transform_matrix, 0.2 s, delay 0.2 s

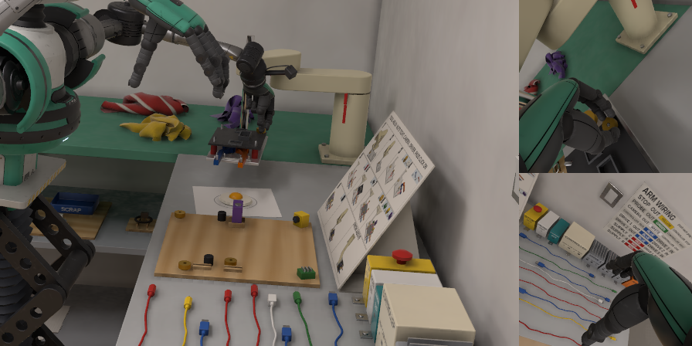R 393 -472 456, 0 0 -100, 100 0 0, 96, tips 15 -12 123, 21 106 124, 4 106 125, -13 107 122, -28 104 102. L 471 556 136, 0 0 -100, -23 -97 0, 16, tips 19 -30 124, 24 -60 125, 6 -63 125, -10 -40 60, -21 -40 54. Base. Camera 566 -1638 713, -4 95 -31, 99 7 8
right matrix: 0.000 1.000 0.003 0.393 1.000 0.000 0.001 -0.472 0.001 0.003 -1.000 0.456; gripper: 0.096; thumb: 0.015 -0.012 0.123; index: 0.021 0.106 0.124; middle: 0.004 0.106 0.125; ring: -0.013 0.107 0.122; little: -0.028 0.104 0.102
left matrix: 0.974 -0.227 0.005 0.471 -0.227 -0.974 0.000 0.556 0.005 -0.001 -1.000 0.136; gripper: 0.016; thumb: 0.019 -0.030 0.124; index: 0.024 -0.060 0.125; middle: 0.006 -0.063 0.125; ring: -0.010 -0.040 0.060; little: -0.021 -0.040 0.054
base: 0.000 0.000 0.000

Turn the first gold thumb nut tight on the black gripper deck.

right matrix: 0.000 1.000 0.004 0.393 1.000 0.000 0.001 -0.472 0.001 0.004 -1.000 0.456
left matrix: 0.999 0.044 0.004 0.470 0.044 -0.999 0.002 0.558 0.005 -0.002 -1.000 0.137; gripper: 0.027; thumb: 0.018 -0.023 0.124; index: 0.024 -0.068 0.125; middle: 0.006 -0.070 0.125; ring: -0.010 -0.040 0.061; little: -0.021 -0.040 0.055
